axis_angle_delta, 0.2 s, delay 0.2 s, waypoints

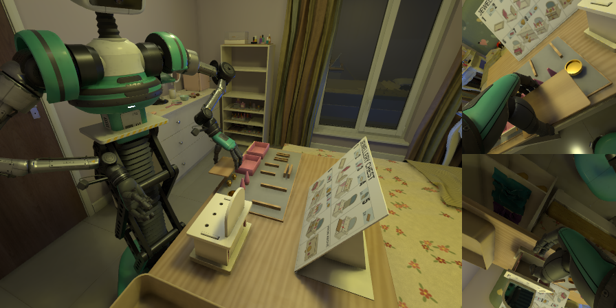R 297 -151 96, 100 9 0, 0 0 -100, 24, tips 15 27 124, 24 66 125, 6 66 125, -10 40 66, -21 39 60. L 307 228 95, 0 1 -100, -96 -27 0, 83, tips 15 2 125, 21 -96 126, 4 -96 125, -12 -96 122, -27 -94 107. Base. Camera 840 -406 575, -55 69 -46, 78 62 -1

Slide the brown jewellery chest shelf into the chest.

right position: -0.3 3.2 -1.8; gripper: 2.4; thumb: 0.0 0.0 0.0; index: 0.0 0.0 0.0; ring: -0.1 0.0 0.0; little: 0.0 0.0 0.0
left position: 0.8 -15.5 -0.9; rotation: -0.72 -0.51 0.48 0.5; gripper: 6.9; thumb: 0.0 -1.7 0.1; index: 0.0 0.9 0.1; middle: 0.0 0.6 0.0; ring: 0.0 0.3 0.0; little: 0.0 0.0 0.0
base: 0.0 0.0 0.0
